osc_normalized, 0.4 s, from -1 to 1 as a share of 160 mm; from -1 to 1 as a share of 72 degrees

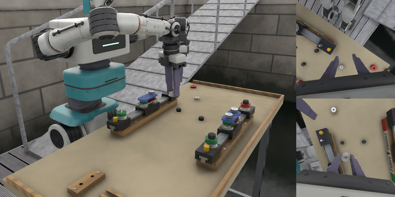R 414 77 108, 3 7 -100, 91 -42 0, 37. L 324 282 107, 0 0 -100, -66 75 0, 56. Base. Camera 930 -832 463, -54 77 -34, 82 58 -1

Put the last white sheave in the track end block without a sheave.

[-0.313, 0.447, 0.116, 0.002, 0.001, 0.090, 0.58, -0.030, 0.540, -0.161, -0.001, -0.002, 0.283, 0.12, 0.000, 0.000, 0.000]
